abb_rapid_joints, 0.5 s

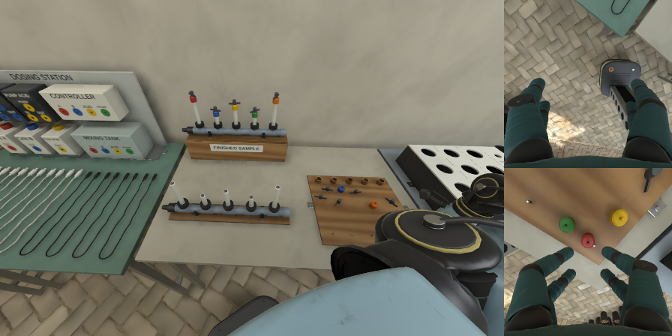R joints 60 145 -105 110 -75 53 -137, 44 -602 873, 0 0 -100, 6 -100 0, 37, tips 18 -27 131, 19 26 131, -19 26 131, -19 -27 131. L joints 120 94 -96 126 -77 110 -56, 327 375 1069, 0 0 -100, 0 -100 0, 112, tips 19 66 131, 19 -66 131, -19 -66 131, -19 66 131. Torso joints 688. Base. Head -29 47. Camera 120 -39 1388, 60 -34 -73, -49 -87 0
T_ROB_R: MoveAbsJ [60.4,145.2,-105.3,110.4,-74.7,52.6,-136.9], vmax, fine, tool0;
T_ROB_R: g_MoveTo 36.8;
T_ROB_R: Set_thumb [18.3,-26.7,130.7];
T_ROB_R: Set_index [18.6,26.3,131.3];
T_ROB_R: Set_middle [-18.6,26.5,130.9];
T_ROB_R: Set_ring [-18.6,-26.5,131.3];
T_ROB_L: MoveAbsJ [120.0,94.5,-96.1,126.3,-77.2,110.5,-55.8], vmax, fine, tool0;
T_ROB_L: g_MoveTo 111.7;
T_ROB_L: Set_thumb [18.6,66.1,131.0];
T_ROB_L: Set_index [18.6,-66.1,131.1];
T_ROB_L: Set_middle [-18.6,-66.1,131.0];
T_ROB_L: Set_ring [-18.6,66.1,131.0];
Set_torso [688.0];
Set_base [0.0,0.0,0.0];
Set_head [-29.4,46.9];

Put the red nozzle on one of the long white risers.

T_ROB_R: MoveAbsJ [59.1,138.7,-111.8,107.3,-74.8,44.2,-136.0], vmax, fine, tool0;
T_ROB_R: g_MoveTo 37.2;
T_ROB_R: Set_thumb [18.2,-26.8,130.6];
T_ROB_R: Set_index [18.6,27.0,131.4];
T_ROB_R: Set_middle [-18.6,26.6,131.5];
T_ROB_R: Set_ring [-18.6,-26.8,131.4];
Set_base [-0.1,-0.1,0.0];
Set_head [-29.3,46.9];
